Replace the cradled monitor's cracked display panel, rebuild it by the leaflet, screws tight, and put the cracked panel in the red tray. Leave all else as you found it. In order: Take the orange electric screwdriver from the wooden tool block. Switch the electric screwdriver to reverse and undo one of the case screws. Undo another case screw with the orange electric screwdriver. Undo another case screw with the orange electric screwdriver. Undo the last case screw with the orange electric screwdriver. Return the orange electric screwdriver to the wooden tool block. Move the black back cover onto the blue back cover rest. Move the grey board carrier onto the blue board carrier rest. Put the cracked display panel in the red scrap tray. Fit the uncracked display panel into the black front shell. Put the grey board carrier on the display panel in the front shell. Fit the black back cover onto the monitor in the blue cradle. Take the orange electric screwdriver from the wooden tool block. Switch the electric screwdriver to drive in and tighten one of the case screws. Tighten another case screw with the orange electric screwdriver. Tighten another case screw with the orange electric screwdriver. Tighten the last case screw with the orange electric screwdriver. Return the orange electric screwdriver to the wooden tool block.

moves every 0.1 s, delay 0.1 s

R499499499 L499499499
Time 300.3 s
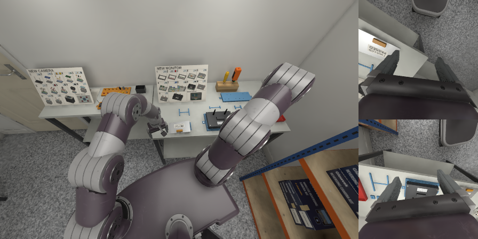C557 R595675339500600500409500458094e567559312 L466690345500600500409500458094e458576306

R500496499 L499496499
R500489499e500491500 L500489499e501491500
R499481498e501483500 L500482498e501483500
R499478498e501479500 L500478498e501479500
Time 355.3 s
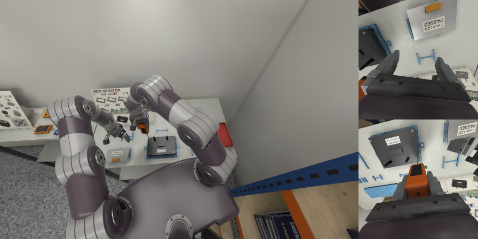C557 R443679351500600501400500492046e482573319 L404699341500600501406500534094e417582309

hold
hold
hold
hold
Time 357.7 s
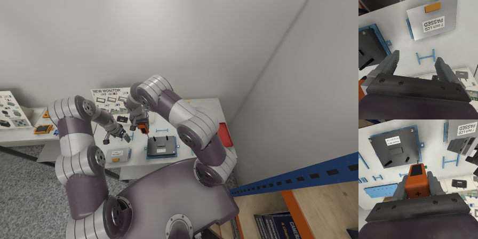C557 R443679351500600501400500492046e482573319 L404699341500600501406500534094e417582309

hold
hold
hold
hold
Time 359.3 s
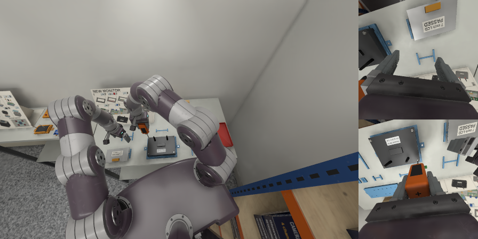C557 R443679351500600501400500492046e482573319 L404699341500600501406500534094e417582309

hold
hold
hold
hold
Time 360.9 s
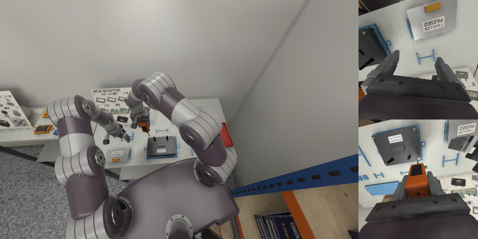C557 R447675352499600501401500488046e485569318 L404699340500600501406500534094e418581308

R540496524500483500500
R542496524500482500500
R542496524500481500500
R541497524500481499500
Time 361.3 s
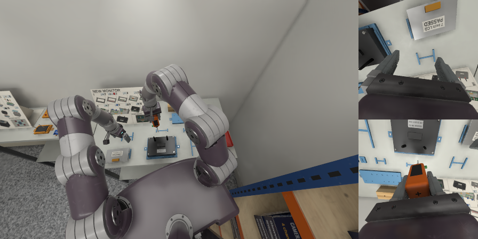C557 R462674362498600501407499463046e494567323 L404699340500600500406500534094e418581307

R541496524501482499500
R541496524501482499500
R541496524500482500500
R541496524500482500500
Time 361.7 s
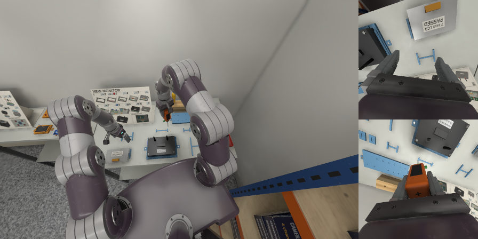C557 R480673373499600501421499439046e504566329 L404699340500600500406500534094e418581307

R541497524501482499500
R541497524501482499500
R541496524500482500500
R541495525500481500500
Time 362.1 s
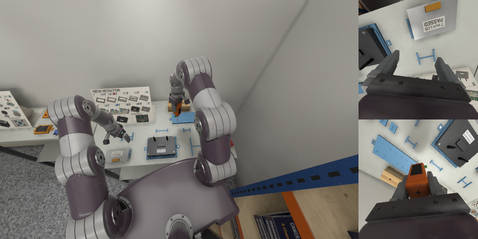C557 R495672383498600500438499422047e513567335 L404699340500600500406500534094e417581307

R540496525501481499500
R540496524501482499500
R540496524501482500500
R540496524501482500500
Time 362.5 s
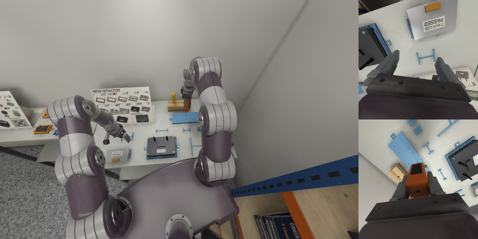C558 R515671395498600499465499406046e523571340 L404699340500600500406500534094e417581307

R539496523501483499500
R532496518501486499500
R522497513501490500500
R511497506500495500500
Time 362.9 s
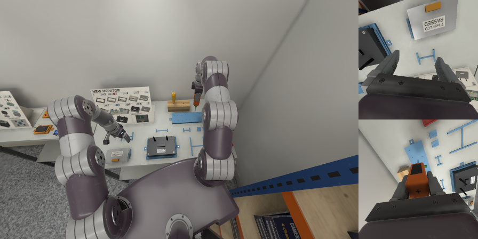C558 R530670404499600499487499401046e531577345 L404699340500600500406500534094e417581307

hold
hold
hold
hold
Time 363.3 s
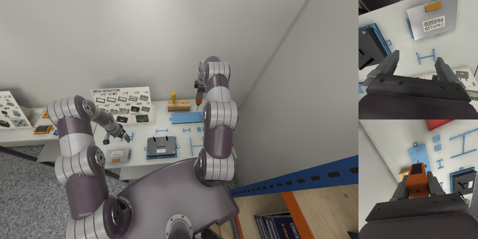C558 R534670407499600499494499400046e533578346 L404699340500600500406500534094e417581307

hold
R499498499
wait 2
R499497498
hold
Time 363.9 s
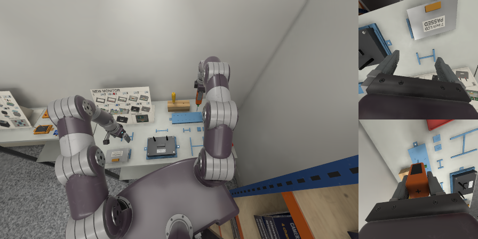C558 R534670407499600499494499400046e533579347 L404699340500600500406500534094e417581307

hold
B504500503
B514499510
B528498519
B538497526
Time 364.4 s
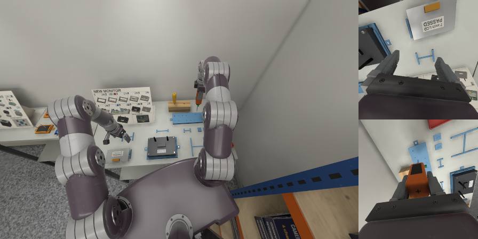C557 R533670408498600500494499400046e532579349 L404699341500600501406500534094e416582309

B541497528
B537498525
B526499518
B512499508
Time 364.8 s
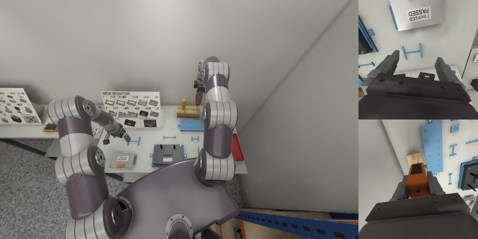C558 R534671407499600498494498400046e533579345 L404700339500600500406500534094e418582305

R503493490
hold
hold
hold
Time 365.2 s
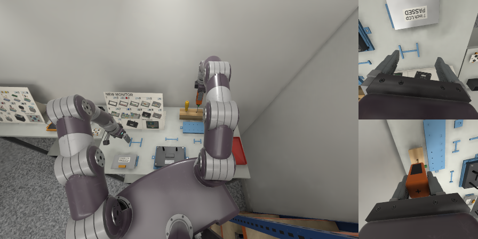C557 R534670407498600500494499400046e533578347 L404699340500600501406500534094e417581308

hold
hold
R500496496501500500500
hold
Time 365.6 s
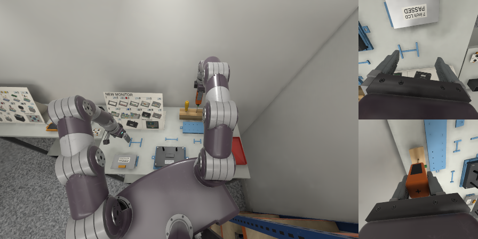C558 R534671407499600499494499400046e533579346 L404700340500600500406500534094e418582307

hold
R499502499
R498507500
R498511499
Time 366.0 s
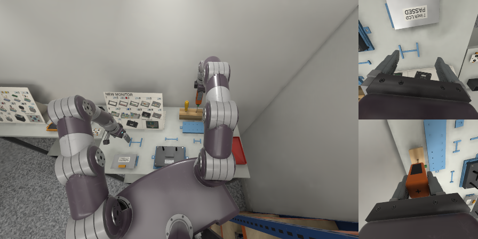C557 R534671407498600500494499400046e533579347 L404699340500600500406500534094e417581308

R499515498
R500523497
R500528498
R500525498
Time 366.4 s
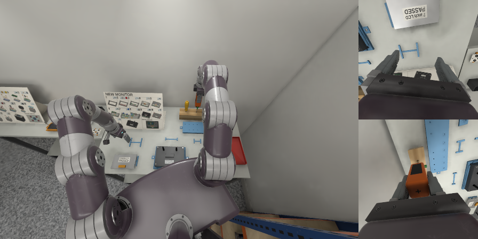C558 R533677407499600499494499400046e533583348 L404699340500600500406500534094e417581307

R500519498500499500500
R500511498
R499504498
R499499498
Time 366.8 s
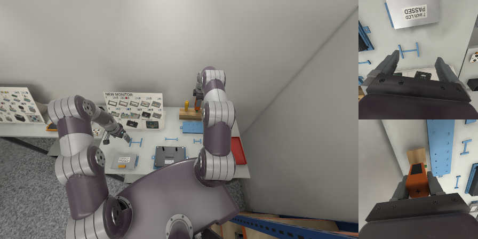C558 R534688407498600500495500400046e533590350 L404700340500600500406500534094e417581307

hold
hold
hold
R500499498500500500520
hold
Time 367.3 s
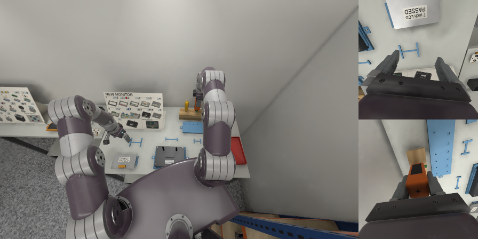C558 R533689407498600500495500400046e533590351 L404699340500600500406500534094e417581307

hold
hold
hold
hold
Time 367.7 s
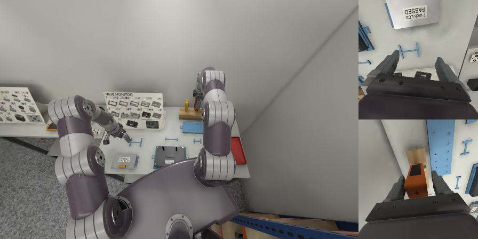C557 R534689407498600500495500400066e533590351 L404699340500600500406500534094e417581308

R499497499
R499494498
R500483498
R500466498500500499500
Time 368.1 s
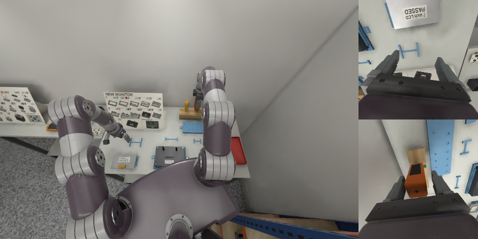C558 R533688407498600500495500400066e533589350 L404700340500600500406500534094e417581307

R499460497
R498468495500500499500
R494481491500504499500
R488491484500511499500
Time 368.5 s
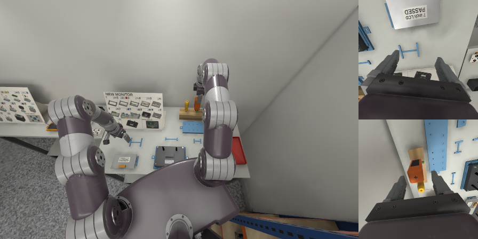C557 R533673406500600500494500400066e532580347 L404699340500600500406500534094e417581308

R483496477500516500500
R480498473499518500500
R479498470499518500500
R479499469500518500500
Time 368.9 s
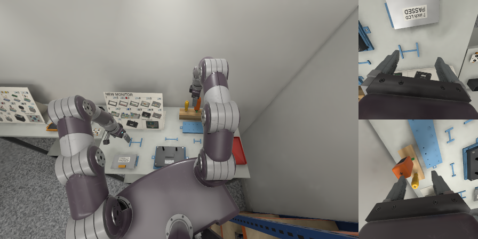C557 R526672396500600500471500404066e529572342 L404700340500600500406500534094e417582307

R479499470500518500500
R479499470499518501500
R478499470499518501500
R478500469500518500500
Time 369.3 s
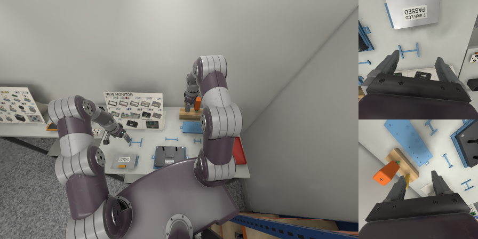C557 R517672384500600500446500416066e524566335 L404700340500600500406500534094e417582308

R479503467500518500500
R479507465499519500500
R479511463499519501500
R479516460500518501500
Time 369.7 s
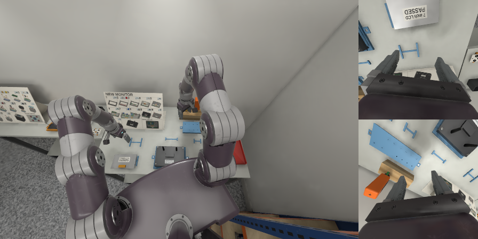C557 R507675370501600500424501435066e518562329 L404699340500600500406500534094e417582308

R479520458500517500500
R480522456499517500500
R480523456499517501500
R480523457500517501500
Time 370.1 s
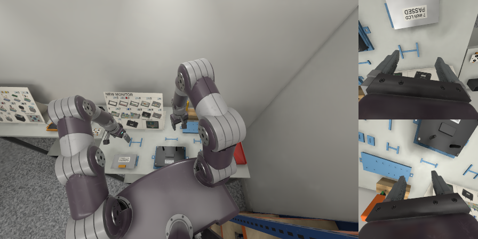C557 R499684352501600500410501457066e511563325 L404700340500600500406500534094e418582308

R480523457500517501500
R480523457500517501500
R480523456500517501500
R480523456500516501500e475520480 Le500500500
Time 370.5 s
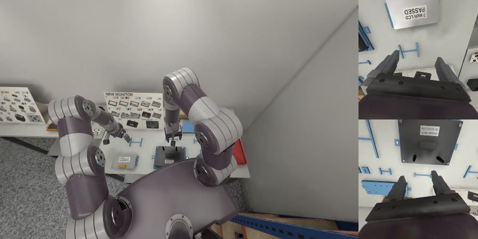C557 R490694334500600501402501482066e501568321 L404699340500600500406500534094e418582308

R482521461499514500500e482520476 Le500500500
R487515470500511500500e488516478 Le500500500
R492509481500507501500e493510486
R496503492500503501500e497504495
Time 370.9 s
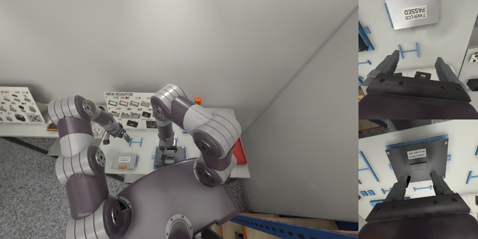C557 R483702319500600500400500501066e493575312 L404699340500600500406500534094e418581308

Re500502499
R500499501500500500500
hold
hold
